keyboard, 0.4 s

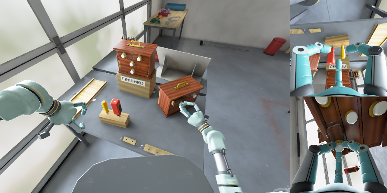R 240 567 455, -43 0 90, -67 67 -32, 18, tips 0 -15 146, 16 10 146, -15 9 146. L -291 459 282, 12 95 29, -99 15 -8, 43, tips 0 30 133, 25 -15 132, -25 -15 133. Base. Head -4 47. Camera 1508, 0 73 68, 100 0 0

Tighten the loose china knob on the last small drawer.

R> j1 x9 thumb 0 -13 5 index 19 9 11 middle -17 10 10 L> x1
